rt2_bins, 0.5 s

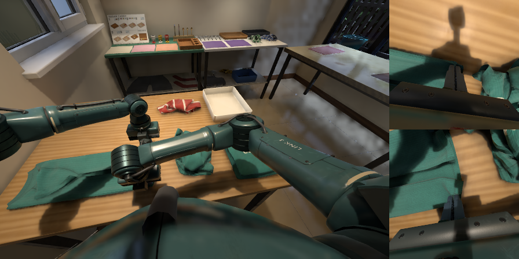R 344 111 826, 21 1 -98, -1 -100 -1, 3. L 495 114 826, -7 1 -100, -1 -100 -1, 2. Base. Head -10 46. Camera 109 -13 1308, 68 -12 -72, -17 -99 0

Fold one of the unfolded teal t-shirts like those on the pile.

0 128 115 151 136 128 130 253 128 114 152 135 127 128 250 128 128 128 128 128
